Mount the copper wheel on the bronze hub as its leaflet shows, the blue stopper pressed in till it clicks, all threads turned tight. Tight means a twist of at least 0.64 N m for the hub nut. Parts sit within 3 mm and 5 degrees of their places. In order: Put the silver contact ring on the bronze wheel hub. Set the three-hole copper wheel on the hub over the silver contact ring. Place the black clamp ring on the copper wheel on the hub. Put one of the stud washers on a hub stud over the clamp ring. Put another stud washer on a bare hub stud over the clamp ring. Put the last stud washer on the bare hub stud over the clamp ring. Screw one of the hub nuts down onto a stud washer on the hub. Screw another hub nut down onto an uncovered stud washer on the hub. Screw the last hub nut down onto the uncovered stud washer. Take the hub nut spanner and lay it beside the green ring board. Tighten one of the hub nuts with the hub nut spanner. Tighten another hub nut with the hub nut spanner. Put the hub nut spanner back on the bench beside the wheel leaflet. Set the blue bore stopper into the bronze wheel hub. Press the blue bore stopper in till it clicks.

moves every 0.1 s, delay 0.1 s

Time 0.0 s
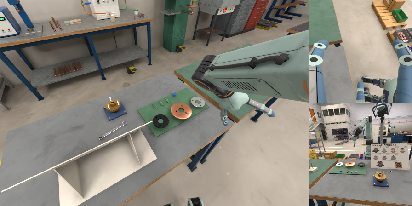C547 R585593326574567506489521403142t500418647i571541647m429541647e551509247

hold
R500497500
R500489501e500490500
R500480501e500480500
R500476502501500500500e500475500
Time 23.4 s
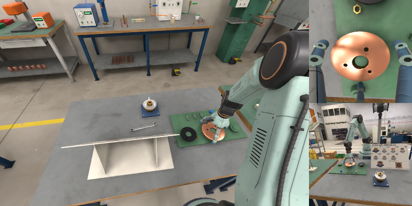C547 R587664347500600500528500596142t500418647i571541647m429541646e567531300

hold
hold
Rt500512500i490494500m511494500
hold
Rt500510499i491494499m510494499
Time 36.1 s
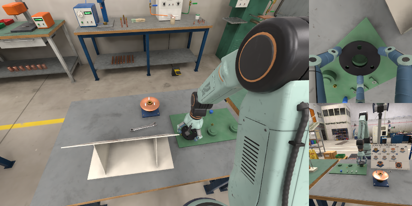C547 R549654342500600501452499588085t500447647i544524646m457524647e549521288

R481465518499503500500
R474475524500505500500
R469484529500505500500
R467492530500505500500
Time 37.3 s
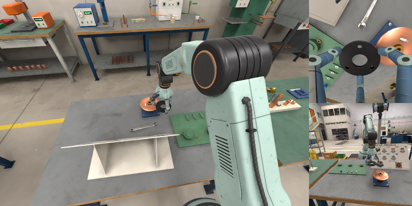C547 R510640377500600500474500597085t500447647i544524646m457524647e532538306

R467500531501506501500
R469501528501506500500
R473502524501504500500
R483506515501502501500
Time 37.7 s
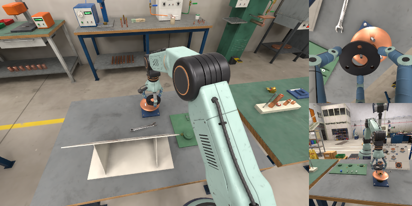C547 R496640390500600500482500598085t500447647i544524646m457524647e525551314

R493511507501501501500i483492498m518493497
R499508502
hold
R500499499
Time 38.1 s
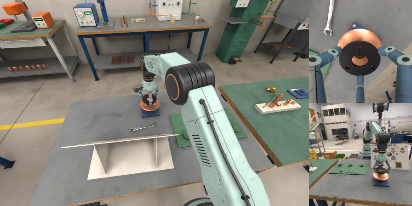C547 R493644393500600501483499599085t500447647i544524646m457524647e523554316

hold
hold
R500502500500501500500
R500505500
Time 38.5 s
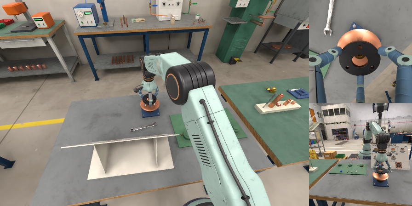C547 R493644393500600501484499599085t500447647i544524646m457525647e523554316

R500506500500501499500
R500506500i482493497m517492497
R500507500
R500508500
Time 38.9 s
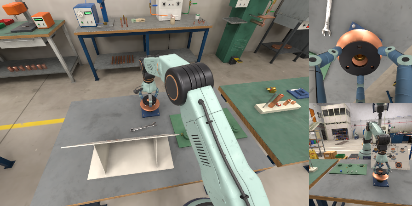C547 R492647393500600501485499599085t500447647i544524646m457524647e523556317

R500509500
R500509499
R500506499
hold
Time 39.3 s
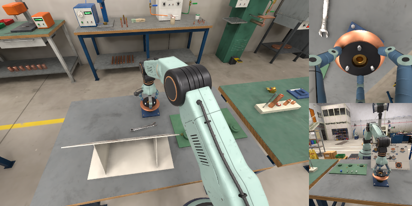C547 R493652393501600501485499599085t500447647i544524646m457524647e523557318

hold
R500500500t500507500i487494499m513494498
Rt500502500i495498500m504498500
Rt500499500i501501500m499501500
Rt500497500i503502500m498502500
Rt500495500i505503500m496503500
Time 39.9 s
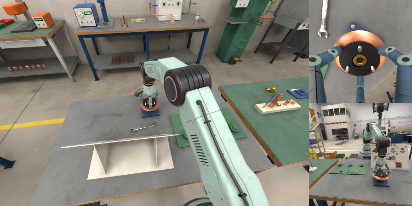C547 R492652393500600501485499599088t500446647i544525646m455525647e523557318

Rt500493500i508505500m493505500
Rt500497500i505504500m494504500
Ri503502500m497502500
hold
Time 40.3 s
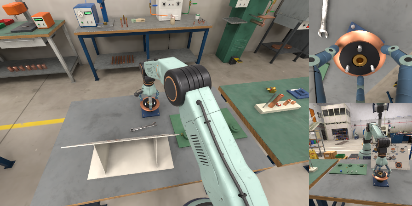C547 R492652393500600501485499599102t500441647i551529646m449529647e522557318

hold
R500489500
R503478500501501500500
R515475497504507501500
R529478494508515502500
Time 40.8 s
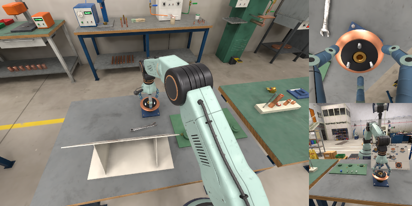C547 R494646393500600502487498599102t500441647i551529646m449529647e525551315

R542484491512521504500
R551492489514525505500
R554496489514527507500
R553498490512527508500
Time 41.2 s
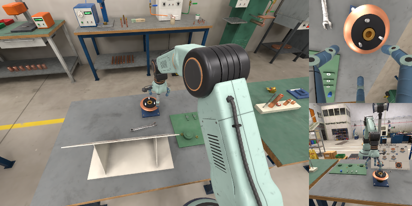C547 R513640390497598521521480596102t500441647i551529646m449529647e536534303

R554498490508527509500
R553499490504526509500
R553500490500526508500
R553501491496526507500
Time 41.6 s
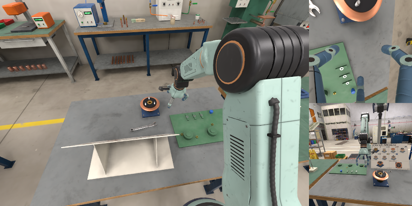C547 R536640386496594533560476577102t500441647i551529646m449529647e547527297

R554502492491526506500
R554503492487527505500
R553504492484527504500
R552506493484527502500
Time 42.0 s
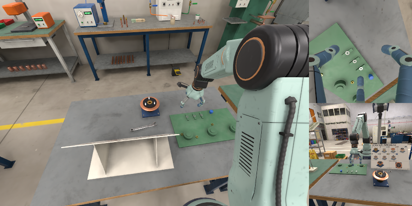C547 R560640382498598520587492548102t500441647i551529646m449529647e556529300

R546516494486523501500
R536526495489518500500
R521528497493511499500
R508523499497505499500
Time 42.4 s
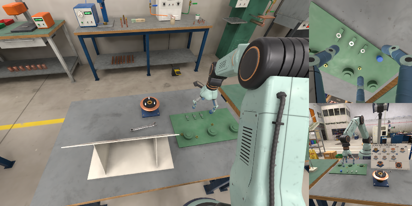C547 R578649379499600501598501519102t500441647i551529646m449529647e563538309

R501513499
hold
R500500500
hold
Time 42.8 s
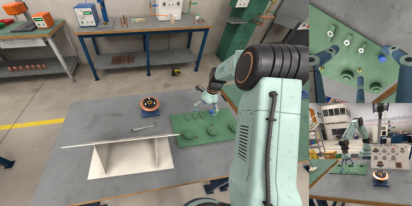C547 R579653378500600500599500517102t500441647i551529646m449529647e563540310

hold
Rt500497501i503502501m497502501
Rt500489501i509506501m491505501
Rt500484501i515509501m484509501
Rt500484500i516509499m484509499
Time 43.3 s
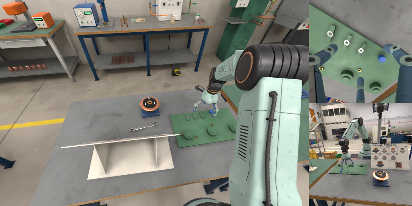C547 R579653379500600500599500517122t500431648i560535648m440535648e563540310

Rt500486499i511506499
Rm495503499
Rt500497499
hold
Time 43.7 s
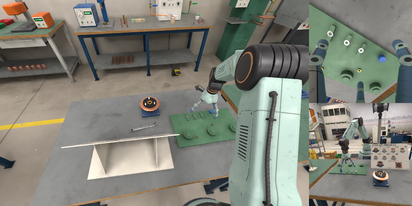C547 R579653379500600500599500517142t500417647i571541647m429541647e563540310

Rt500506499i497498499m502499499
Rt500509502i489494503m510494503
Rt500527507i478487506m522487506
Rt500529506i478487505m522487505
Rt500522503i478487503m522487503
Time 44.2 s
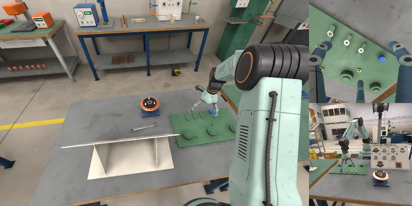C547 R579653379500600500599500517115t500435651i557533651m442533651e563540310

Rt500511500i484491500m516491500
Rt500508499i488493499m512493499
Rt500508498i491495498m509495498
Rt500510496i493496497m508496497
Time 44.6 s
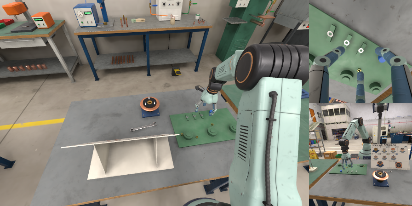C547 R579653379500600500599500517072t500454652i537521651m462522651e563540310

Rt500511495i494497497m507496497
Rt500509496i494497497m506496497
hold
hold
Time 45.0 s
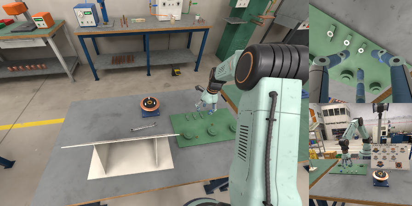C547 R579653379500600500599500517051t500467647i529517648m471517648e563540310

R500505500t500496494i499500485m501500485
R500510500t500500489i500500485
R500512500t500501487i500500488m500500488
R500510500t500506491i495497496m505497496
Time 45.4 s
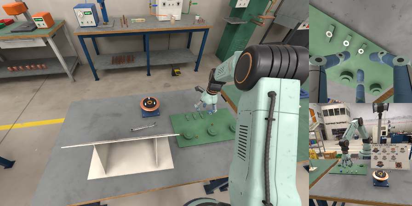C547 R579656379500600500599500517046t500467639i526515634m474515635e563541312

R500506500t500505496i492495499m509495499
Rt500504499i491494500m510495500
Rt500506500i496497500m505497500
Rt500506500i497498500m503498500
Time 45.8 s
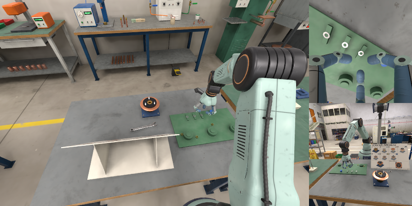C547 R579658379500600500599500517031t500473633i519511633m482511633e564542312

Rt500505500
Rt500504500
Rt500500499i498499499m502499499
R500503500t500502500i499500500m501500500
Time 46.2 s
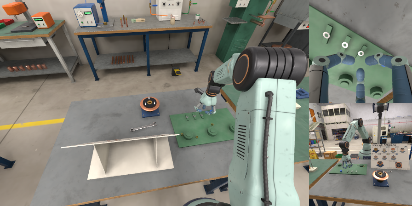C547 R579658379500600500599500517024t500479633i517510633m483510633e564542312

R500511500t500502498i496498498m504498498
R500518500t500502500i500500501m499500500
R500521501i501500500
R500519501i502501501m498501501
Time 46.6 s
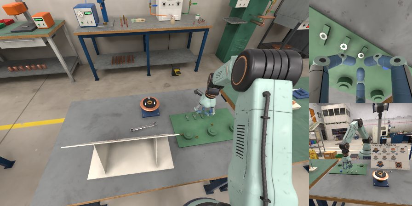C547 R579663378500600500599500517019t500481632i515508632m485509632e564544314

R500516500
R500511500
R500506500
hold
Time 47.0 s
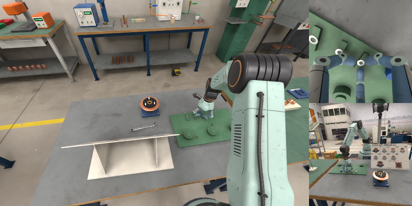C547 R579670379500600500599500517022t500481633i516509632m484509632e564548317

hold
Rt500505500i496498500m504498500
hold
Rt500505500i496498500
Rt500504500i496498501m504498501
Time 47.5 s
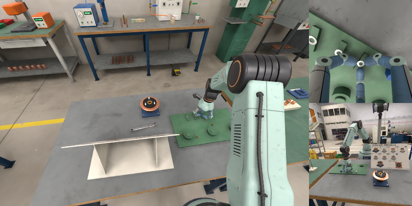C547 R579670379500600500599500517014t500485633i513508632m487508632e565548317

Rt500504500i496498501m504498501
Rt500504500i496498501m504498501
Rt500501499i499499499m501499499
Rt500502497i496498496m504497496
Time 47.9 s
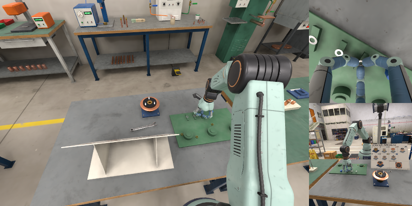C547 R579669379500600500599500517009t500488634i511507634m489507634e564548317

Rt500503496i495497495
Rt500503498
Ri495498497
hold
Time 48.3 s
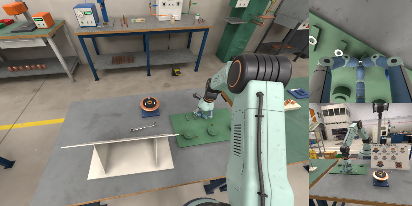C547 R579670379500600500599500517010t500487632i511506632m489507632e564548317

hold
R500490500
R499477500
R496464501501499500500
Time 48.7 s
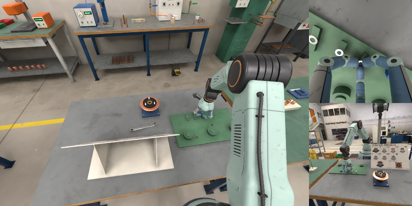C547 R579667379500600500599500517010t500487633i511506632m488506632e564545315

R491456502503498500500
R480456504506497500500
R469461507509495501500
R459472510511493501500
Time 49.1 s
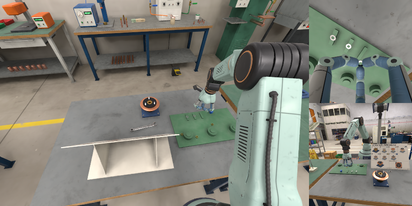C547 R572649380499600507598499521010t500487633i511506632m488506632e559534305

R453483512513492500500
R449492512514491500500
R448496512514491500500
R448498513510491499500
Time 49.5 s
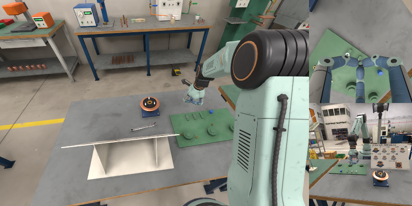C547 R552642386497596526594494532010t500487633i511506632m488506632e550529300

R448498513506492499500
R447500514502492498500
R448501514498491497500i496497498m505498497
R448502514493491497500
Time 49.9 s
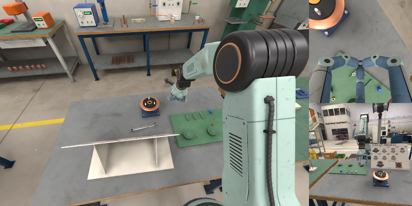C547 R529641392497595532589488543010t500487633i511506632m488506632e541532303

R448502515489491497500
R449503516486492497500
R448504515485492497500
R452506514486492498500
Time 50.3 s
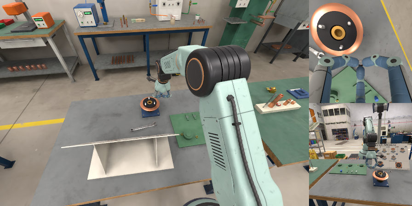C547 R506642398499599514582493556009t500487633i511506633m489507632e529548314

R459508512489493499500
R476513507493496500500
R491516503497498500500
R498510501
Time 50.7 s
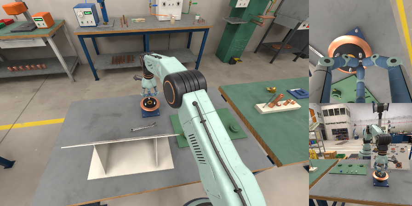C547 R492647401500600500577500564009t500487633i511506633m489507632e522566322

R500503500
R500500500
hold
hold
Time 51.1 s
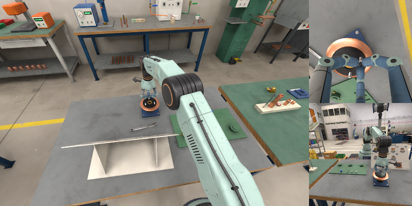C547 R491649401500600500577500564010t500487633i511506633m489507632e522567322

R500502501
R500504501
R500506501i495498496
R500505500
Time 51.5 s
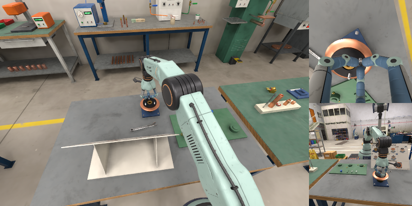C547 R491650401500600500577500564010t500487633i511506633m489507632e521568323

R500503500
hold
hold
hold
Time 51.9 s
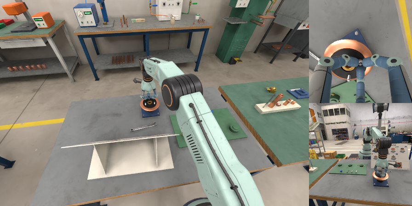C547 R491651402500600500577500564010t500487633i511506633m489507632e521568323

R500505500
R500508500
R500506500
hold
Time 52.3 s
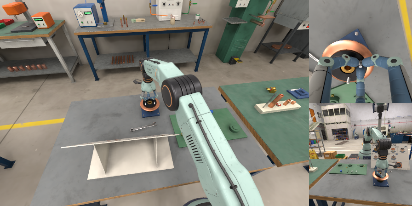C547 R491653401500600500577500564010t500487633i511506633m489507632e521569323

hold
Rt500503498i497498497m503498498
Rt500501499i499499499m501499499
Rt500499500i501501500m499501500
Rt500496500i503502500m497502500
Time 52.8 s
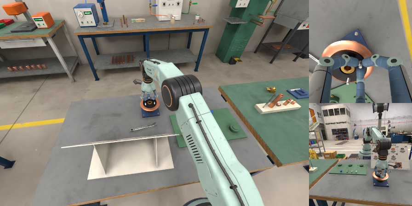C547 R491653401500600500577500564010t500487633i511506632m488507632e521569323

Rt500494500i505503500m495503500
hold
hold
hold
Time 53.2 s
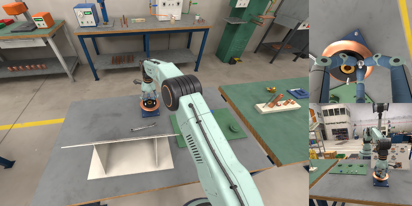C547 R491653401500600500577500564020t500482633i515509632m484509632e521569323

hold
hold
R501491500
R503481499501500500500
R512476495504502501500
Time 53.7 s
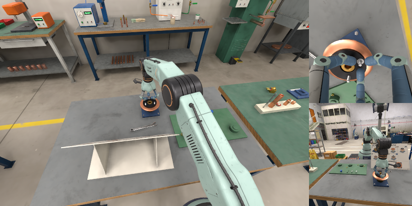C547 R492649401500600500577500564021t500481633i516509632m484510632e522566322

R524477491508505502500
R537484487512507503500
R545493483515509503500
R549496481515510504500
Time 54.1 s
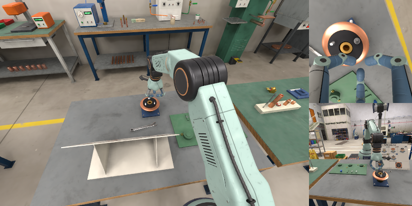C547 R506642397497598518583493555021t500481633i516509632m484510632e531543311

R548497481513509504500
R548498482509509504500
R549500483505509504500
R549501484500509503500
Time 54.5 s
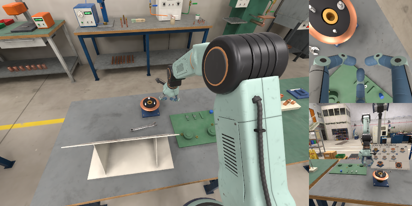C547 R528641389494594533591491541021t500481633i516509632m483510632e542530300

R549501484495510502500
R549502484489510500500
R548504485485509499500
R547508486484509499500
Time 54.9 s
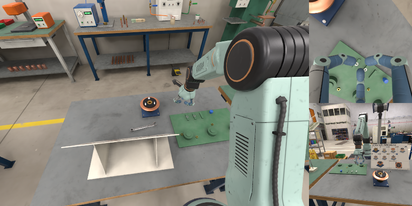C547 R549642382496598521596497529021t500481633i516509632m483510632e550529300

R545513487484509499500
R537524489486508498500
R526532493490505498500
R514531496495503499500
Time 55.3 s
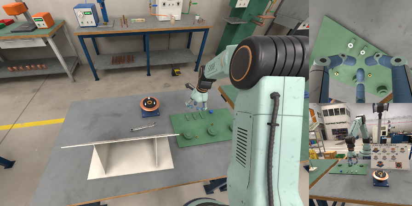C547 R565652377499600501598501518021t500481633i516509632m483510632e557536308

R505523498498501499500
R501512499
hold
R500500500
